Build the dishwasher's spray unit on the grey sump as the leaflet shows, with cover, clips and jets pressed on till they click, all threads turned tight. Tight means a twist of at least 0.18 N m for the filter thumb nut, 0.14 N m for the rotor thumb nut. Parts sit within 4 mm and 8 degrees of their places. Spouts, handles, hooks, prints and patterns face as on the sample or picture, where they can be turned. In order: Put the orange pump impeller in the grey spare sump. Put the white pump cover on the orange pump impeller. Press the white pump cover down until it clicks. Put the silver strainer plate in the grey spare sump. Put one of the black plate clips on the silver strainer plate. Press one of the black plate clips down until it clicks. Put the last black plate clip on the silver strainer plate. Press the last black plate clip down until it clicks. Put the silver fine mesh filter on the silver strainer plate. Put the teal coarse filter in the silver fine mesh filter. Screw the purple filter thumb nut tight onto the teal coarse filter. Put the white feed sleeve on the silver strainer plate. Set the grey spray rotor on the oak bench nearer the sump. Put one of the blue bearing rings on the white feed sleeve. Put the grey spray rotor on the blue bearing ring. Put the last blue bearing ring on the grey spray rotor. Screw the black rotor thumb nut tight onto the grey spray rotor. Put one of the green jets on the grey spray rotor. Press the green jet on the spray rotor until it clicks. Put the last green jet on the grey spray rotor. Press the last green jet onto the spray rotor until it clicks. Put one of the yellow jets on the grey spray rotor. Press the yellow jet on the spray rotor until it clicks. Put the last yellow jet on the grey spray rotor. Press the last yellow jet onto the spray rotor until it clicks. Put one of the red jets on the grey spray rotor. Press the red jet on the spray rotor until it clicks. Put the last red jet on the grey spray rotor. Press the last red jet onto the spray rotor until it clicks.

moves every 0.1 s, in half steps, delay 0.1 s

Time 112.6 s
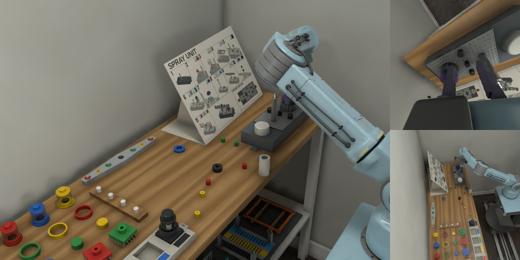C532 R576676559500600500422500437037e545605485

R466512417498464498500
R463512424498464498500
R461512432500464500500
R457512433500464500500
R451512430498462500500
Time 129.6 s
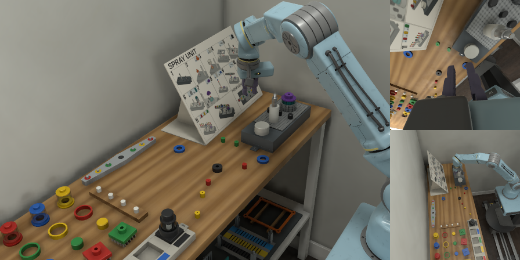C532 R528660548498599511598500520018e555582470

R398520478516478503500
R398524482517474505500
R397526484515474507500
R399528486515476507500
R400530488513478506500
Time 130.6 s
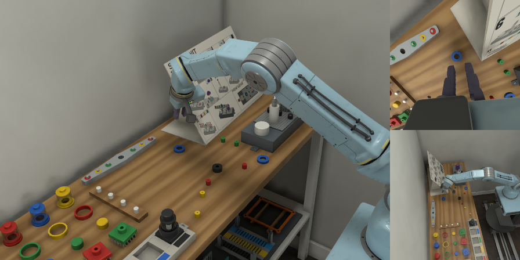C532 R473676540478593531582500558018e534601465

R399530488511480508500
R397532488510480510500
R399532488510480510500
R408536490510480510500
R422548492509484508500
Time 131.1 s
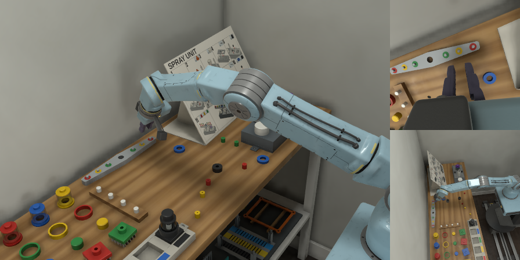C532 R446685537465587534569500572018e525620467

R446552496505488507500
R474544499
R496524501
R500512500
hold
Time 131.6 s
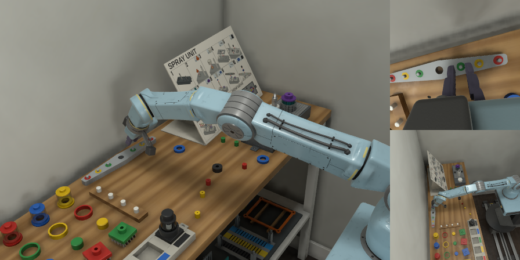C532 R438694536460585534566500575018e522631470

R502502502
hold
hold
hold
R502512502
R503524505
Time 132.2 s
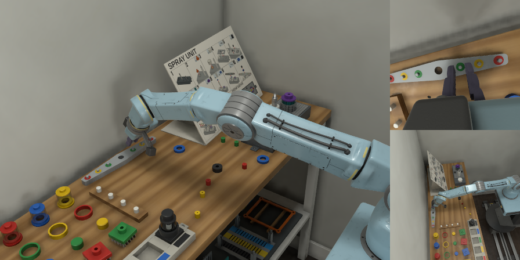C532 R439695536460585534566500575018e522632470

R503528505
R502520502
R500512502
hold
hold
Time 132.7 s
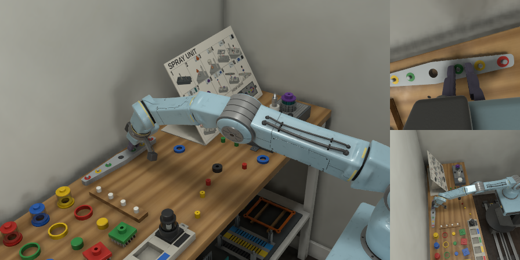C532 R439700537460585534566500575018e522635471

R500498498500500500482
hold
R500500500
hold
hold
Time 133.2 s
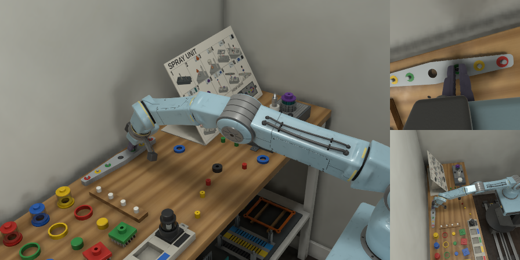C532 R439700537460585534566500575007e522634471

hold
hold
hold
R502478498
R509454495
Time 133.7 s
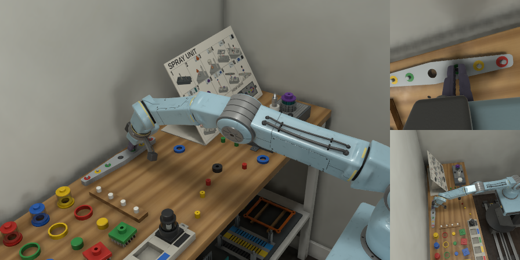C532 R439699537461585534566500575006e522633471

R526438488
R546440480
R562448472e527392460
R573462466
R584472464
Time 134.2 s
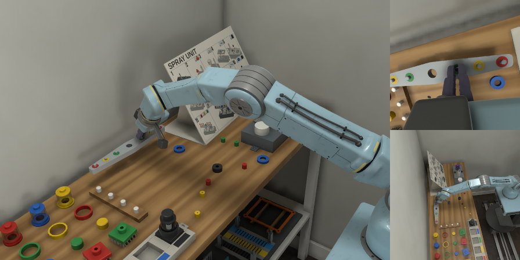C532 R452684531460585535566500576006e529608462

R592472462500498500500
R595472468
R599470481498498498500
R600470496
R600472508
